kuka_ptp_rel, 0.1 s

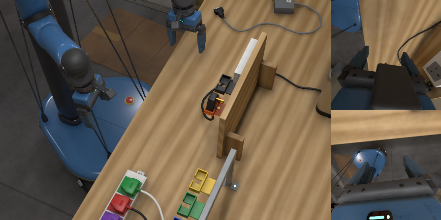R joints 32 -17 131 5 -109 144, 308 -335 981, 11 3 -99, 9 -100 -2, 94. L joints -28 5 109 5 -101 116, 446 9 980, 14 -16 -98, 99 -3 15, 94. Torso joints 803. Base. Camera 903 -990 2241, -27 49 -83, 90 43 -4

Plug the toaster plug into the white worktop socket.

R: PTP_REL {A1 -0.57, A2 0.22, A3 -0.22, A4 -0.18, A5 -0.04, A6 0.50}
L: PTP_REL {A1 0.34, A2 0.19, A3 -0.42, A4 0.19, A5 0.12, A6 -0.28}
